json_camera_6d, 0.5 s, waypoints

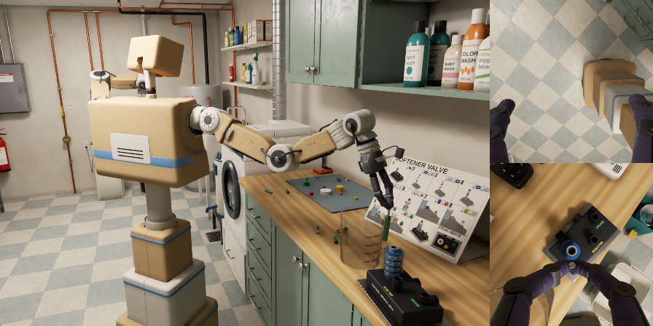R 393 110 1004, 33 94 -3, -65 21 -73, 1, tips 0 -9 146, 0 9 147. L -504 -125 1934, 2 97 26, 88 10 -47, 126, tips 0 75 146, 0 -74 147. Base. Camera 642, -2 -97 -26
{"right": {"position": [0.393, 0.110, 1.004], "rotation": [0.685, -0.261, -0.680, -0.647, 0.209, -0.733], "gripper": 0.001, "thumb": [0.000, -0.009, 0.146], "index": [0.000, 0.009, 0.147]}, "left": {"position": [-0.504, -0.125, 1.934], "rotation": [0.479, -0.237, 0.845, 0.878, 0.104, -0.468], "gripper": 0.126, "thumb": [0.000, 0.075, 0.146], "index": [0.000, -0.074, 0.147]}, "base": [0.000, 0.000, 0.000]}

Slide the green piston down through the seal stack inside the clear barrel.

{"right": {"position": [0.398, 0.112, 1.000], "rotation": [0.688, -0.267, -0.675, -0.642, 0.210, -0.737], "gripper": 0.000, "thumb": [0.000, 0.000, 0.142], "index": [0.000, -0.004, 0.141]}, "left": {"position": [-0.504, -0.125, 1.935], "rotation": [0.479, -0.238, 0.845, 0.877, 0.103, -0.469], "gripper": 0.126, "thumb": [0.000, 0.075, 0.146], "index": [0.000, -0.074, 0.147]}, "base": [-0.001, 0.000, -0.001]}
